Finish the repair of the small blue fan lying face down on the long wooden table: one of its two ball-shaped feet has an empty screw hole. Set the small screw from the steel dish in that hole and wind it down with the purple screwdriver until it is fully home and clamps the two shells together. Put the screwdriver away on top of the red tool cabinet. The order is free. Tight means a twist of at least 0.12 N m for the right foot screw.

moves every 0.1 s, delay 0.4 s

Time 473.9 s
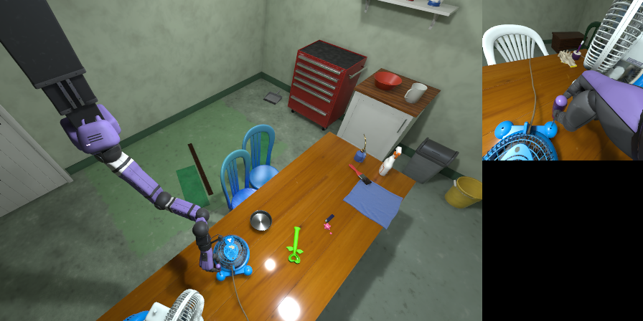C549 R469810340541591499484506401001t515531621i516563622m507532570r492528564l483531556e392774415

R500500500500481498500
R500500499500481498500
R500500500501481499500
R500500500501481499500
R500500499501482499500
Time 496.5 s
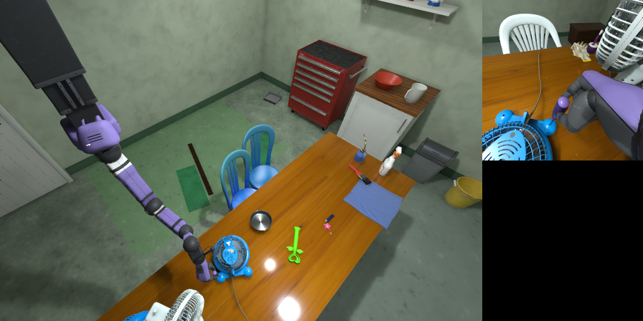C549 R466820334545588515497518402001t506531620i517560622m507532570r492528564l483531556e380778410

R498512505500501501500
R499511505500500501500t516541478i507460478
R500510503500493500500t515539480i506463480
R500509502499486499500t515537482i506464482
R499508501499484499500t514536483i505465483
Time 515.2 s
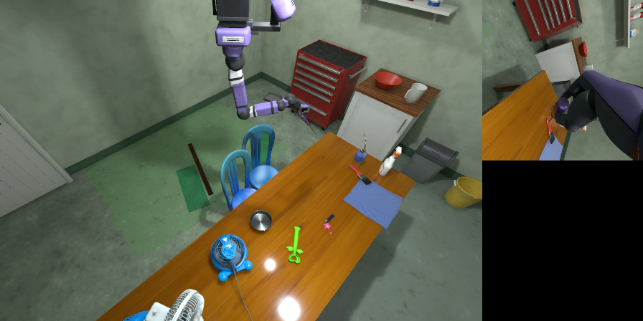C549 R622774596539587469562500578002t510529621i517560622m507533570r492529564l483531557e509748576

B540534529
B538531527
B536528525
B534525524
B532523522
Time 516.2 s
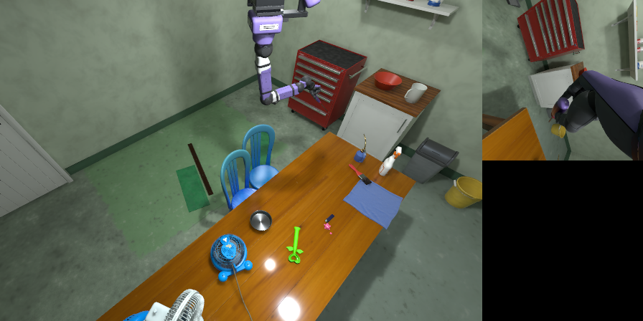C549 R657774659545587478544500590002t510529621i517560622m507533570r492529564l483531557e550748616

B514508509
B510507507
B508505505
B505502503
hold
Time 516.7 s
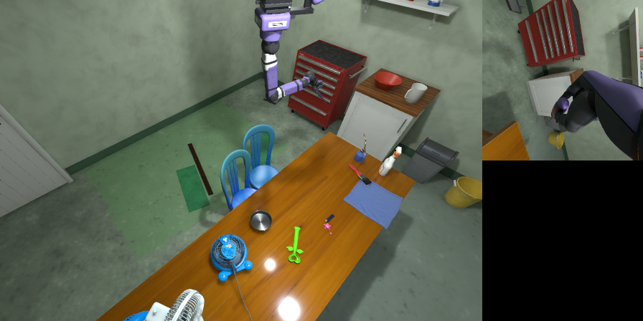C549 R665774676546587480539500592002t510529621i517560622m507533570r492529564l483531557e561748627

B502502502
B506503504
B510505506
B513507508
B516509511
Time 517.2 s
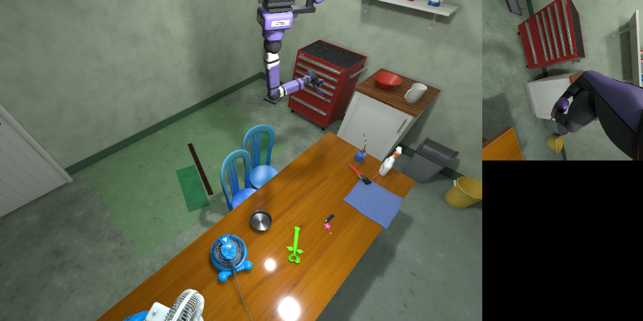C549 R667774680546587481538500593002t510529621i517560622m507533570r492529564l483531557e564748630

B519511513
B523513515
B527514517
B530515519
B533516521
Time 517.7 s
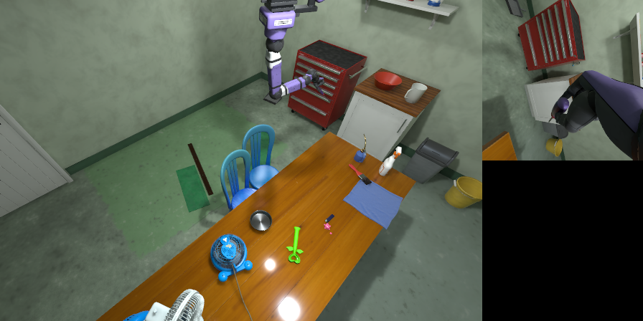C549 R670775687547587482535500594002t510529621i517560622m507533570r492529564l483531557e568748634

B537517522
B541519524
B544520526
B548519528
B551519530
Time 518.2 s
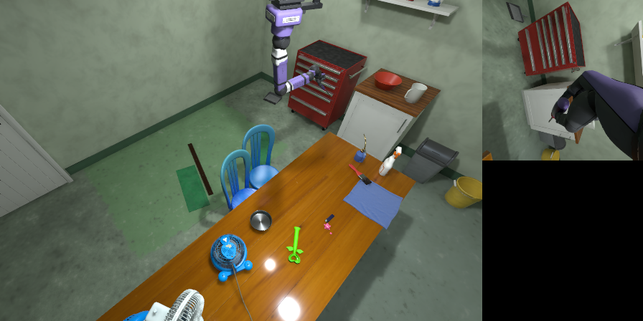C549 R678775705548587485529500596002t510529621i517560622m507533570r492529564l483531557e580748646

B554520531
B557520533
B561519534
B564518535
B567517535
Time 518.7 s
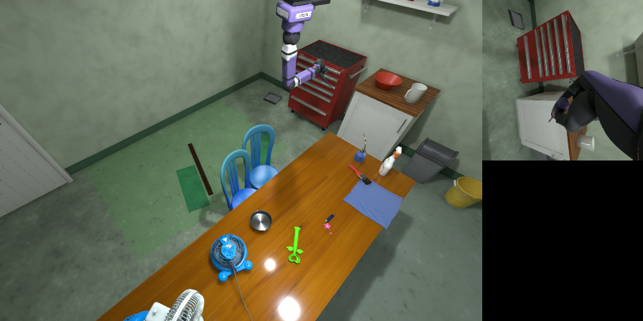C549 R691774733549587490520500598002t510529621i517560622m507533570r492529564l483531557e599748664

B569516537
B571515538
B573513538
B575511538
B576509539
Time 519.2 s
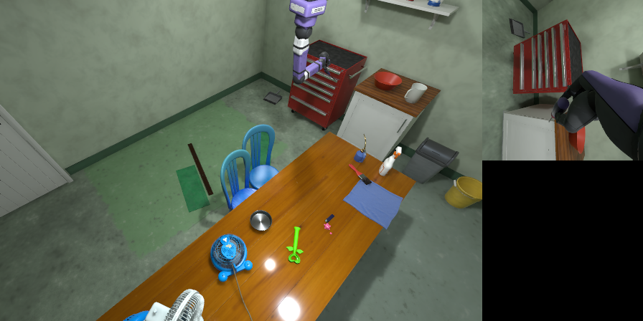C549 R706774768550587496507500600002t510529621i517560622m507533570r492529564l483531557e623748688

B577507540
B578505540
B578502540
B578500540
B577498540
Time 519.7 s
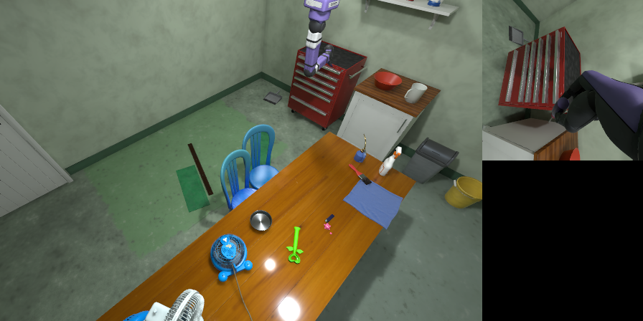C549 R722774807550587503493500600002t510529621i517560622m507533570r492529564l483531557e652748716

B576495539
B574493538
B573492538
B571490538
B569488537
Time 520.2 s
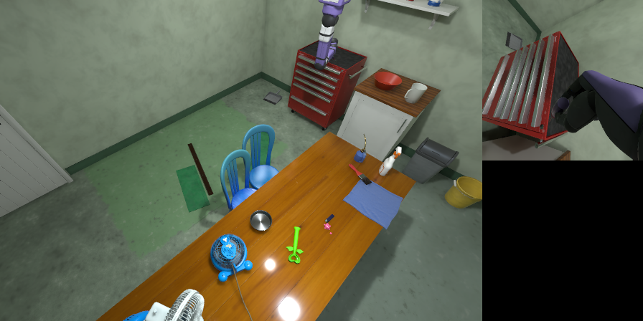C549 R737774845549587511478500598002t510529621i517560622m507533570r492529564l483531557e681748745

B566486535
B563485534
B560485533
B557484532
B554483531
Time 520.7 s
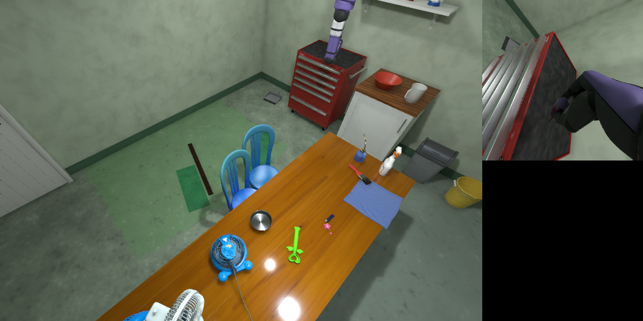C549 R750774879547587517465500594002t510529621i517560622m507533570r492529564l483531557e708748772

B551483530
B547483528
B543483526
B539483524
B536484522
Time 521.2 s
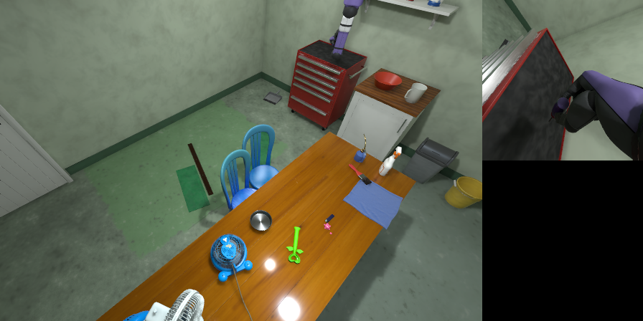C549 R760774905544587523454500589002t510529621i517560622m507533570r492529564l483531557e731748794

B533485520
B529486518
B525488517
B522489515
B518490512
